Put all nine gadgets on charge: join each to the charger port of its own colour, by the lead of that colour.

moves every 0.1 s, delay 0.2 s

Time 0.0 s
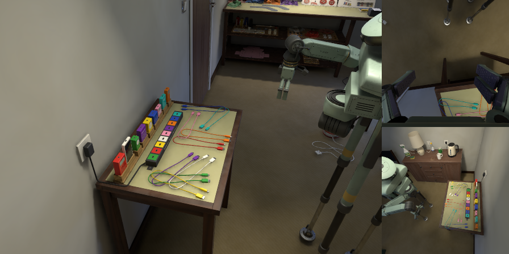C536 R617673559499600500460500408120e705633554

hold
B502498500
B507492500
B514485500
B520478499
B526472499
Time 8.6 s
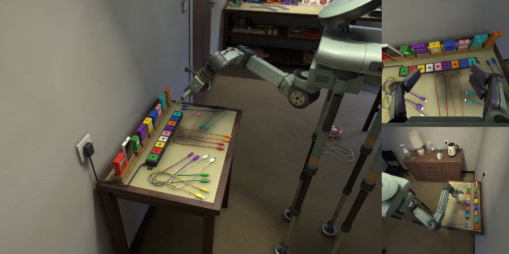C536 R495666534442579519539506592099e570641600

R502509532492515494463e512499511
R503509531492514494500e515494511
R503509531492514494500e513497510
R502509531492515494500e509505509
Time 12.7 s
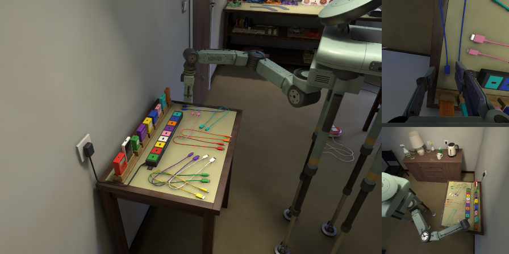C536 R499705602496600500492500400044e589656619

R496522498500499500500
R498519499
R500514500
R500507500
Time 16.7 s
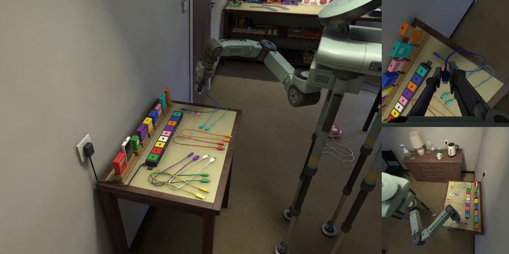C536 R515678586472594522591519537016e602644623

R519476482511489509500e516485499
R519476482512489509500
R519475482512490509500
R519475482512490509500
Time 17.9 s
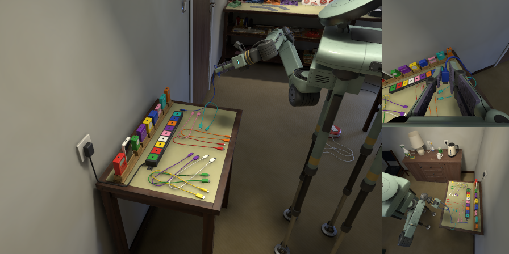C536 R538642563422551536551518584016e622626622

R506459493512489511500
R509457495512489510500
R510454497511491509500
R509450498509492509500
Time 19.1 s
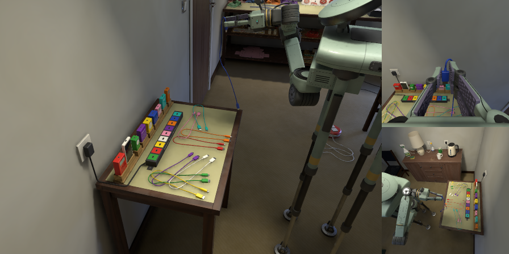C536 R544588559405520524524500597016e629619619

hold
hold
hold
hold
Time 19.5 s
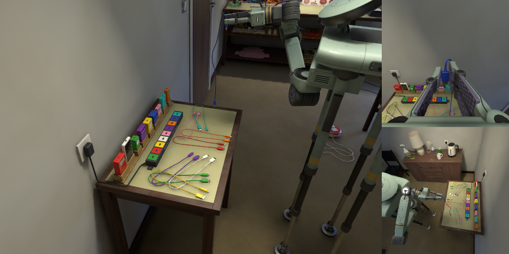C536 R544586559405520524524500597016e629618619

R500500500500499500500
hold
hold
hold
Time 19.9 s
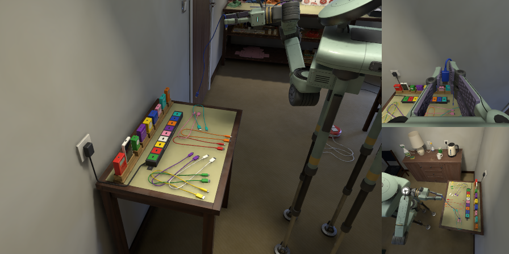C536 R544586559405520523523500597016e629618619

hold
hold
hold
hold
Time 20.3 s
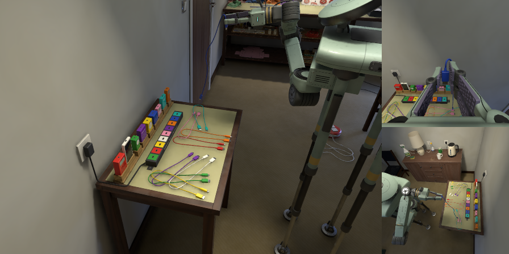C536 R544586559405520523523500597016e629618619

hold
hold
hold
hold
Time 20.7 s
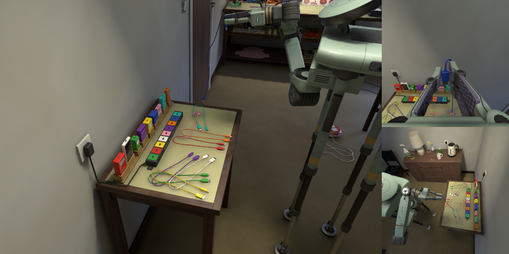C536 R544586559405520523523500597016e629618619

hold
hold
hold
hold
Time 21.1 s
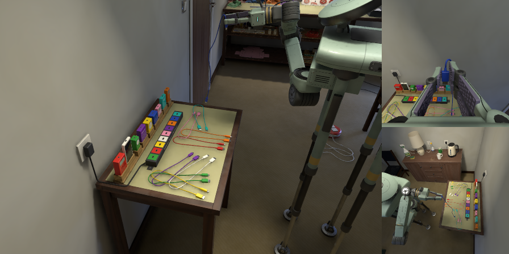C536 R544586559405520523523500597016e629618619

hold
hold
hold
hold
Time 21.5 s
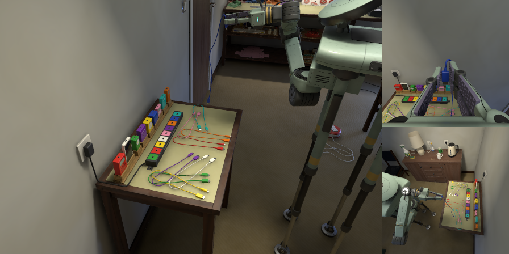C536 R544586559405520523523500597016e629618619

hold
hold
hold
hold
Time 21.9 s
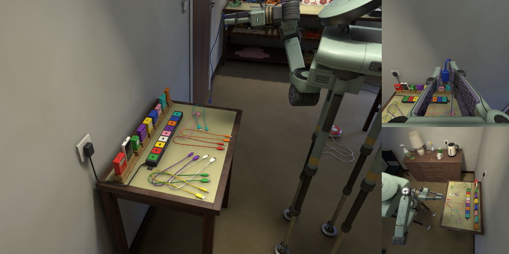C536 R544586559405520523523500597016e629618619

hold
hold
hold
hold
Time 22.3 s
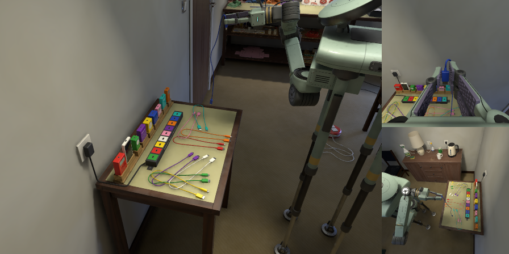C536 R544586559405520523523500597016e629618619

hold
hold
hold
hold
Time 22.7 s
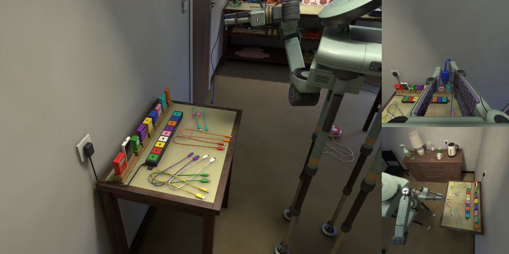C536 R544586559405520523523500597016e629618619

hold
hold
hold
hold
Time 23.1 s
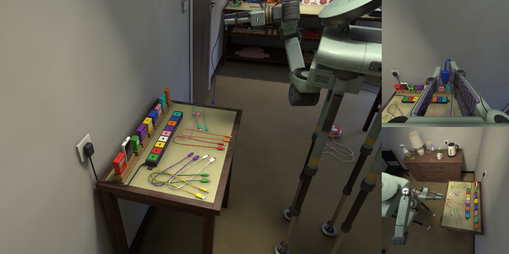C536 R544586559405520523523500597016e629618619

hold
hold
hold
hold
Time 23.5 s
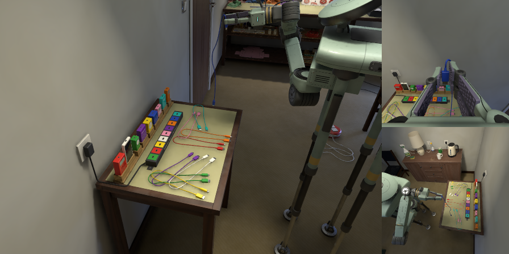C536 R544586559405520523523500597016e629618619

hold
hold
R504500501499500497500
R509501503498500494500
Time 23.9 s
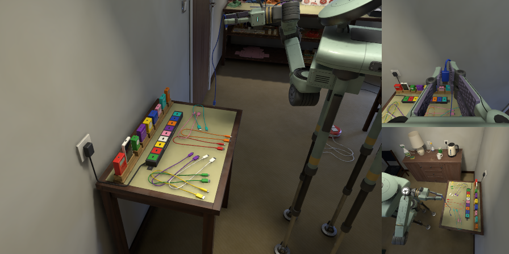C536 R544586559405520523523500597016e629618619

R512502504498500493500
R511503504498500493500
R511505504499501492500
R511507503499501492500
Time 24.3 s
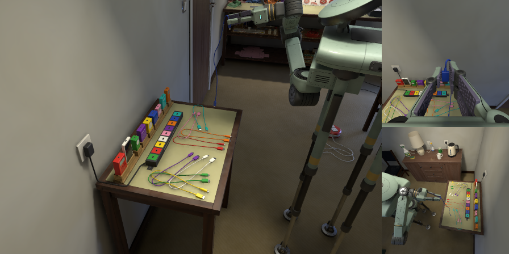C536 R548587560407528522523500597016e629618619

R511510503498500493500
R511514504498500493500
R511518504498500492500
R511522503498500492500
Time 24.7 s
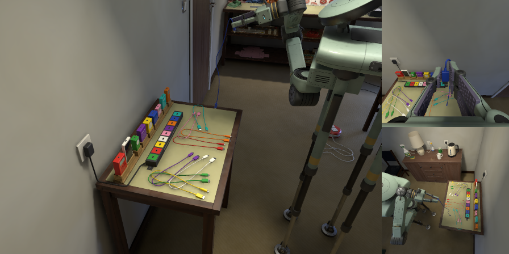C536 R552591562410539522524500597016e630618619

R511527504498500493500e507511506
R511532504498500493500e511513507
R512539504498500492500e524513506
R508544503498500493500e523515506
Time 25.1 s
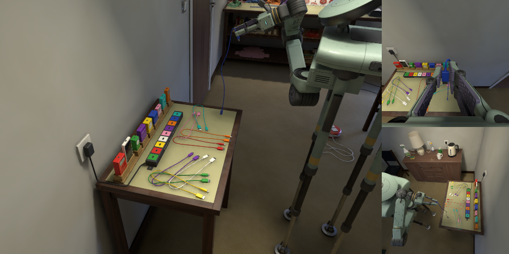C536 R557601564415549521524500597016e632622621

R493540500499500497500e507515507
R476536497500500501500e493512506
R467537494501500505500e488511505
R464537494502500507500e480515507
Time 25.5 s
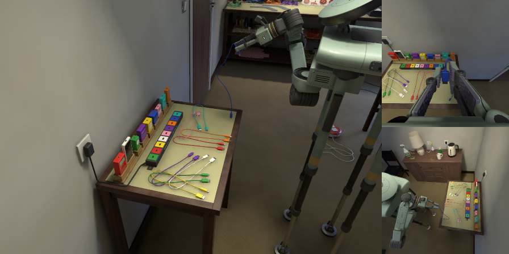C536 R557619564419555520524500597016e639628624

R466530496502499506500e477515506
R468524498501499505500
R470520499501500505500
R470518499501500505500
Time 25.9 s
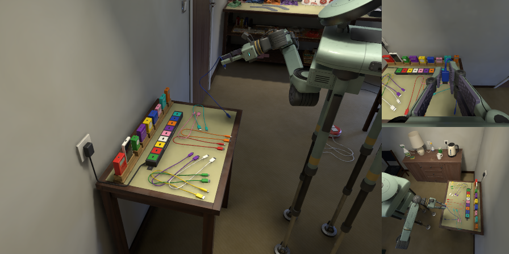C536 R542634562414547521523500597016e631634626

R470519499501500505500
R470520499501500505500
R470520498502500505500
R472519498502500505500
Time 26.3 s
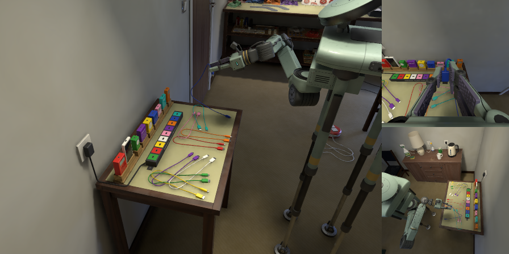C536 R529643562411541521524500597016e624636627

R473520498501500505500
R476520498501500505500
R477521497501500505500
R478522496501500505500
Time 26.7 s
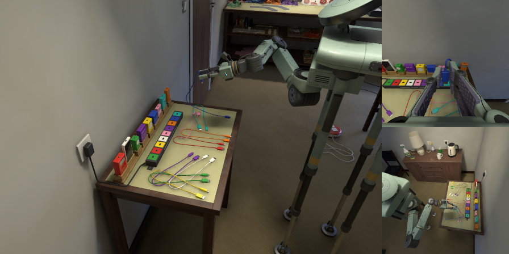C536 R517652560409534522523500597016e616639626

R477530496502501507500
R476539494502501509500
R483543493503500509500
R491544494503500508500
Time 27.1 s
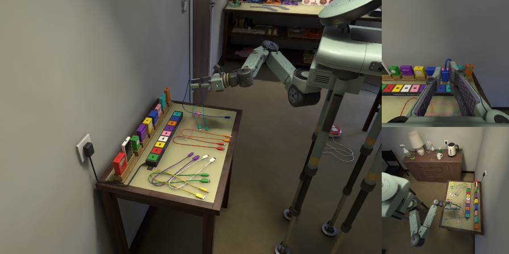C536 R507664558406525523524500597016e606645625

R495542496502500508500
R494542498502500508500
R483539502502499508500
R472533506502500507500
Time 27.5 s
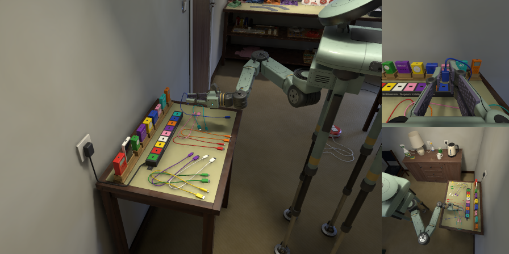C536 R502683556404512524524500597016e596658623

R469528507501500504500
R474522507500500502500
R481515506500500501500
R487509504e495502497
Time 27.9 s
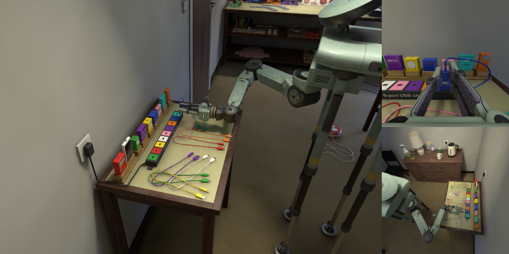C536 R491697558403503524524500597016e591670620

R492505503e496497498
R495503501e498500499
R497502501e500502500
hold
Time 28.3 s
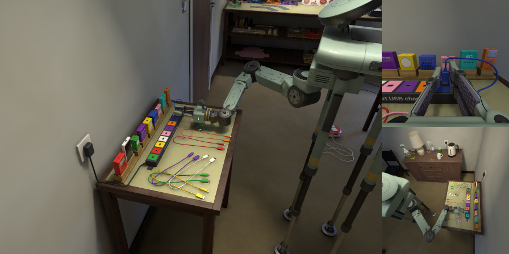C536 R486701559403502524524500597016e588672619

hold
R500500500
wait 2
R499500498
R498500496500500499500
R498501497
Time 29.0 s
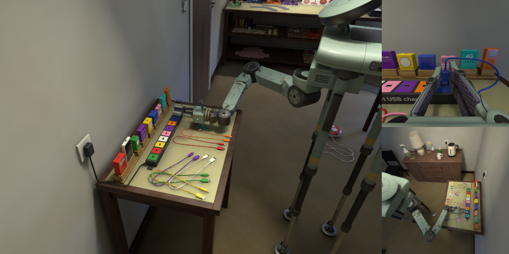C536 R485702559403502524524500597016e588673619

R499503499
R500505501
R500506501
R500506500
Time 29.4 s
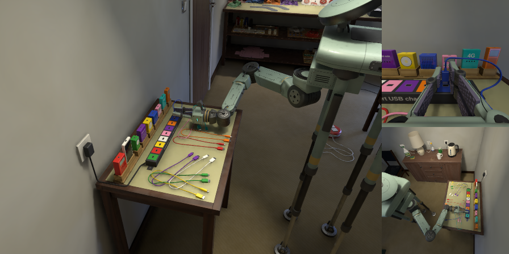C536 R485703558403503524524500597016e587673618

R500507500
R499509500
R499510500
hold
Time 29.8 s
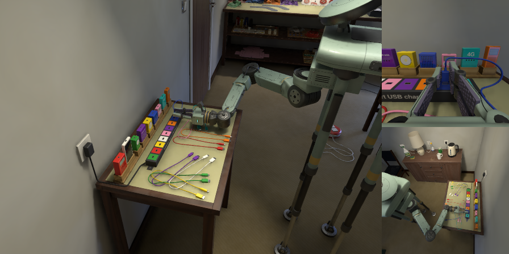C536 R485704558403502524524500597016e587674618

R499508500500499498500
hold
hold
R499511500
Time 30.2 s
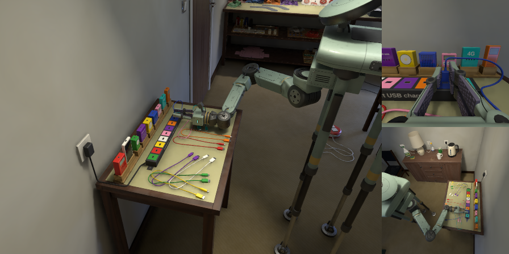C536 R485704558403501524524500597016e587675618

R499514500
R499515500
R499515500
hold
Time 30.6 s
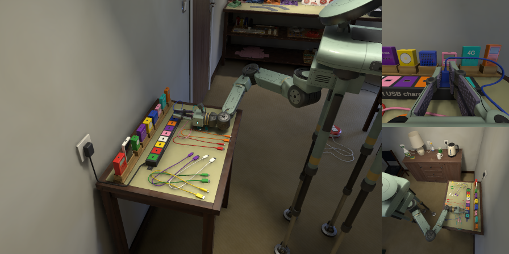C536 R485705558403500524524499597016e587676618

hold
R499510500
R499505500
R500502500
